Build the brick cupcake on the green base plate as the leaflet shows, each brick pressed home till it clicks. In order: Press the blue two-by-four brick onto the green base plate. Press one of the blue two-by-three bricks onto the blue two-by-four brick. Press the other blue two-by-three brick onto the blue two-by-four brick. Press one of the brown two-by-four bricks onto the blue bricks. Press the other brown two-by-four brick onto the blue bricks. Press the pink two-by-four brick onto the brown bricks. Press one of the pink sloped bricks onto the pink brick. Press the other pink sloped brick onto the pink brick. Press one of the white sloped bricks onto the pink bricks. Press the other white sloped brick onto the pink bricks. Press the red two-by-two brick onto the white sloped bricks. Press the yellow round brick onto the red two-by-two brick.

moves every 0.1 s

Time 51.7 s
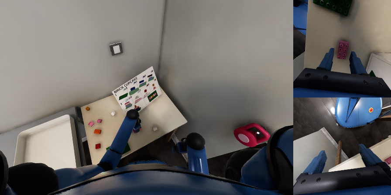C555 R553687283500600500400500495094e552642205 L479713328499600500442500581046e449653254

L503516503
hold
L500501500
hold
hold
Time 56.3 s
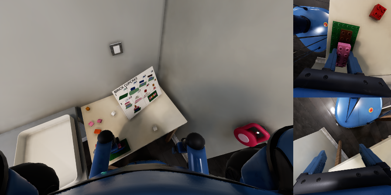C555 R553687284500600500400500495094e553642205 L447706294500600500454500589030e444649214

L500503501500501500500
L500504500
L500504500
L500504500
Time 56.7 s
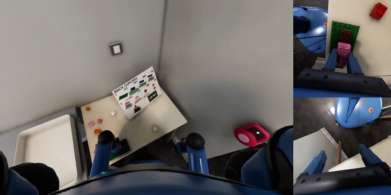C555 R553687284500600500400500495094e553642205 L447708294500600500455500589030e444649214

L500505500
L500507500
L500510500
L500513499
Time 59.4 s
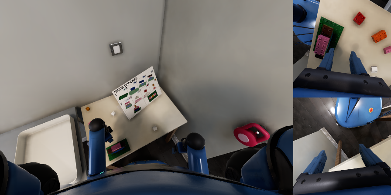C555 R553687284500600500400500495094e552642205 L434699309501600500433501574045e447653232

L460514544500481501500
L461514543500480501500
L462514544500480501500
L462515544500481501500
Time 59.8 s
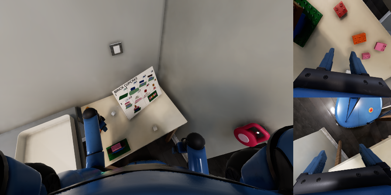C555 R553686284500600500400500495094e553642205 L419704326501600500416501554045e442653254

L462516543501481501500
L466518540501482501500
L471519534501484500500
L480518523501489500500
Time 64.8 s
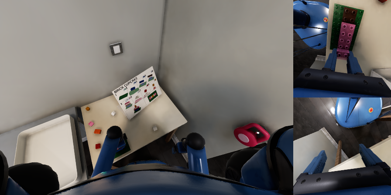C555 R553687284500600500400500495094e553642205 L458705299500600500454500589031e440651221

L499507499
L500506500
L500505500
L500505500
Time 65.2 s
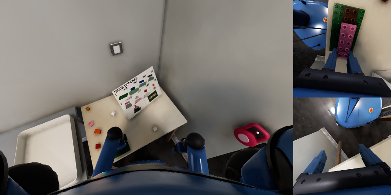C555 R553687284500600500400500495094e553642205 L458708299500600500455500589031e440651221

L500505500
L500507500
L500508500
hold
hold
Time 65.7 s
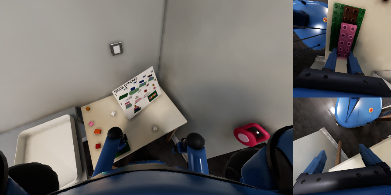C555 R553687284500600500400500495094e552642205 L458709300500600500455500589031e440651222

L500504500
L500501500
hold
L500500500
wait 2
L500500500500500500515
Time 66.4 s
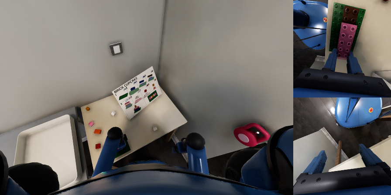C555 R553686284500600500400500495094e553642205 L458709299500600500455500589031e440651221

hold
hold
hold
hold
hold
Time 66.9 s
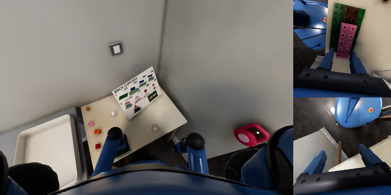C555 R553687284500600500400500495094e553642205 L458709299500600500455500589046e440651221

L500493500
L500482500
L491474505500492500500
L475472514500477500500
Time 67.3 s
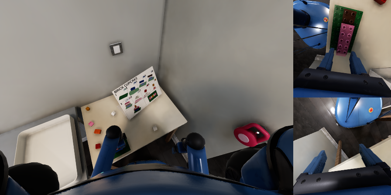C555 R553687284500600500400500495094e553642205 L456702300500600501450500587046e441651222

L461481522499465500500
L453496527499461500500
L449507529500460500500
L448511529500459501500
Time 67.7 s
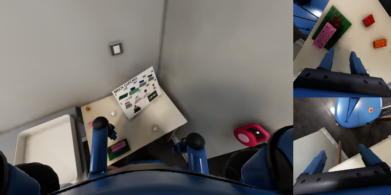C555 R553687284500600500400500495094e552642205 L440698309501600500416501554046e447653233

L448512529500459501500
L448513529500460501500
L448513529500459501500
L448513529500459501500
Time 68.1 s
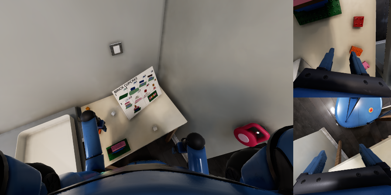C555 R553687284500600500400500495094e552642205 L415704324501600500401501488046e443654250

L448513530500459501500
L449513529500460501500
L452515527500461500500
L457516524500464500500
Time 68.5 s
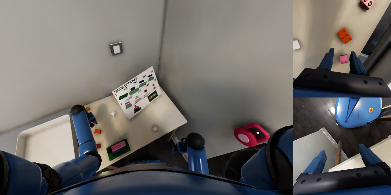C555 R553687284500600500400500495094e553642205 L393710336501600500425500433046e432650267

L467516519500472501500
L479516512500482501500
L490513506501490501500
L497506502
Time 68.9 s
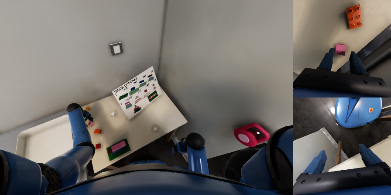C555 R553687284500600500400500495094e553642205 L383716342501600499448500415046e425646275

hold
hold
hold
L501505502
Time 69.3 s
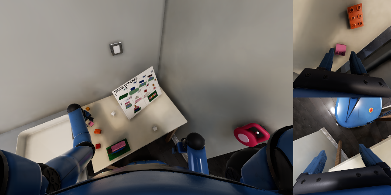C555 R553687284500600500400500495094e553642205 L383717342500600500449500414046e425646275

L503510503
L503513502
L501514501
L500512501
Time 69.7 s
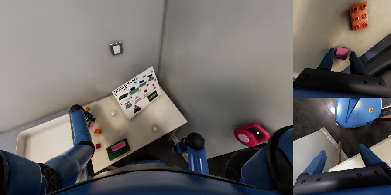C555 R553687284500600500400500495094e553642205 L383723343500600500449500414046e425645277

L500508500
hold
hold
L500500500
hold
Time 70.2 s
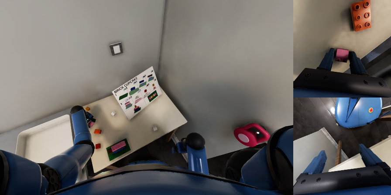C555 R553687284500600500400500495094e553642205 L383725343500600500449500414046e424645277

L500500500500500500460
L500500500500500500460
L500500500500500500460
hold
L500499500500500500460
L500499499500500500469
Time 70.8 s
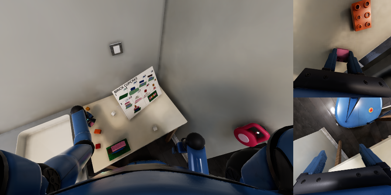C555 R553687284500600500400500495094e553642205 L383725343500600500449500414031e424645278

L500498499
L500490500
L502479499500502500500
L511472489500515500500
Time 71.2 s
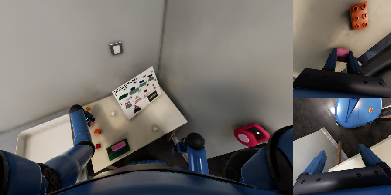C555 R553687284500600500400500495094e553642205 L383722343500600500449500414030e425646276

L521470478500529500500
L530475469499536500500
L534481465499540500500
L536486463499542500500
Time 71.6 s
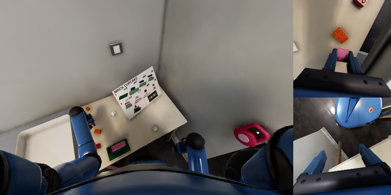C555 R553687284500600500400500495094e553642205 L393710333499600501417500444030e435652261

L536488462499542499500
L537489462499542499500
L537489462499541500500
L537489462499541500500
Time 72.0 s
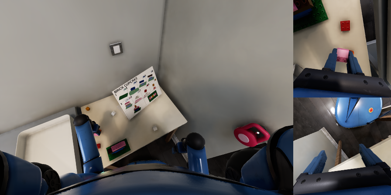C555 R553687284500600500400500495094e553642205 L409704316500600500400500503030e446654243

L537489462500542499500
L537489462500542499500
L536490463500541500500
L532494467499537500500
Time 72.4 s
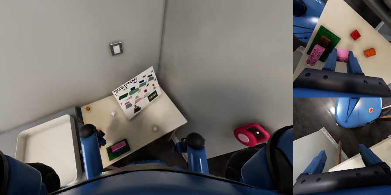C555 R553687284500600500400500495094e553642205 L427699298500600501426499567030e452651223

L527499471499531499500
L519504480500521499500
L512508488500512500500
L505506495500506500500
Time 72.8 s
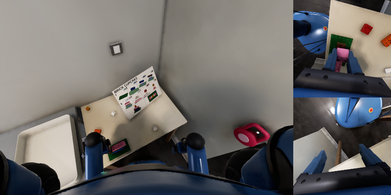C555 R553687284500600500400500495094e553642205 L436700289500600500453500588030e452647211

L501502499
hold
hold
L500504500
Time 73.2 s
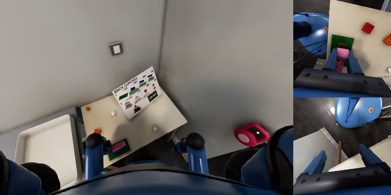C555 R553687284500600500400500495094e553642205 L436701288500600500455500589030e452647210

L500509500
L501511500
L501511500
L501509500
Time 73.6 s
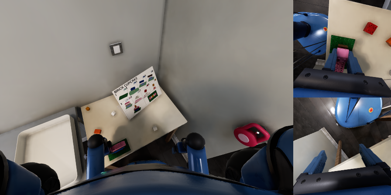C555 R553687284500600500400500495094e553642205 L436705288500600500455500589030e452647210

L501507500
L501506500
L500505500
L500505500
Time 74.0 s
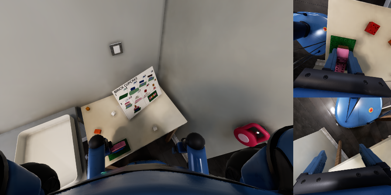C555 R553687284500600500400500495094e553642205 L437708288500600500455500589030e452647210

L500505500
L500507500
L500509500
hold
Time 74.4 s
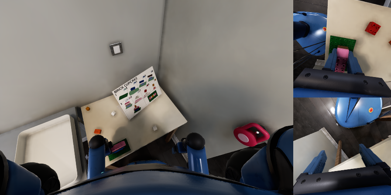C555 R553687284500600500400500495094e552642205 L437709289500600500455500589031e452647210

hold
L500503500
L500501500
L500500500
hold
